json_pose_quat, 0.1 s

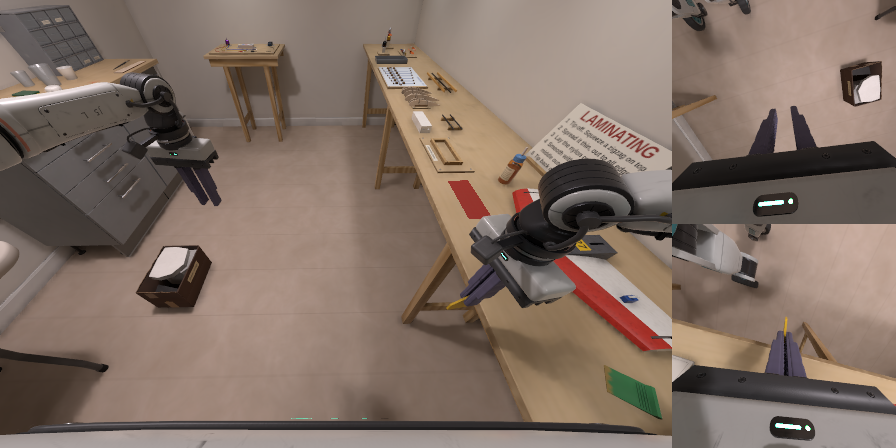R 328 -260 88, 0 0 -100, 99 16 0, 3. L 594 339 98, 0 0 -100, 12 99 0, 26. Base. Head 0 49. Camera 148 0 505, 66 0 -75, 0 -100 0
{"right": {"position": [0.328, -0.260, 0.088], "rotation": [0.000, -0.647, -0.763, 0.001], "gripper": 0.003}, "left": {"position": [0.594, 0.339, 0.098], "rotation": [0.002, 0.062, 0.998, -0.002], "gripper": 0.026}, "base": [0.000, 0.000, 0.000], "head": [0.001, 0.849]}

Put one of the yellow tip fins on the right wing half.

{"right": {"position": [0.327, -0.261, 0.088], "gripper": 0.000}, "left": {"position": [0.594, 0.338, 0.098], "rotation": [0.002, 0.063, 0.998, -0.002]}, "base": [0.063, -0.001, -0.032], "head": [-0.001, 0.848]}
